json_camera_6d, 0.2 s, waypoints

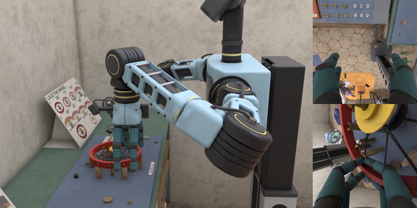R -84 182 1430, 55 79 -25, -49 56 67, 0, tips 19 -9 129, 19 6 130, -19 5 130, -19 -6 130. L -64 118 798, 2 95 30, 8 -30 95, 112, tips 19 66 131, 19 -66 131, -19 -66 131, -19 66 131. Base. Camera 683, -2 -95 -30
{"right": {"position": [-0.084, 0.182, 1.430], "rotation": [-0.677, 0.249, -0.693, -0.486, 0.555, 0.675], "gripper": 0.000, "thumb": [0.019, -0.009, 0.129], "index": [0.019, 0.006, 0.130], "middle": [-0.019, 0.005, 0.130], "ring": [-0.019, -0.006, 0.130]}, "left": {"position": [-0.064, 0.118, 0.798], "rotation": [-0.996, -0.003, 0.084, 0.081, -0.298, 0.951], "gripper": 0.112, "thumb": [0.019, 0.066, 0.131], "index": [0.019, -0.066, 0.131], "middle": [-0.019, -0.066, 0.131], "ring": [-0.019, 0.066, 0.131]}, "base": [0.000, 0.000, 0.000]}

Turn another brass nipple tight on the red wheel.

{"right": {"position": [-0.084, 0.183, 1.429], "rotation": [-0.674, 0.253, -0.695, -0.475, 0.572, 0.669], "gripper": 0.000, "thumb": [0.019, 0.003, 0.124], "index": [0.019, -0.017, 0.117], "middle": [-0.019, -0.016, 0.118], "ring": [-0.019, 0.014, 0.118]}, "left": {"position": [-0.064, 0.118, 0.797], "rotation": [-0.996, -0.003, 0.084, 0.081, -0.298, 0.951], "gripper": 0.112, "thumb": [0.019, 0.066, 0.131], "index": [0.019, -0.066, 0.131], "middle": [-0.019, -0.066, 0.131], "ring": [-0.019, 0.066, 0.131]}, "base": [0.000, 0.000, 0.001]}
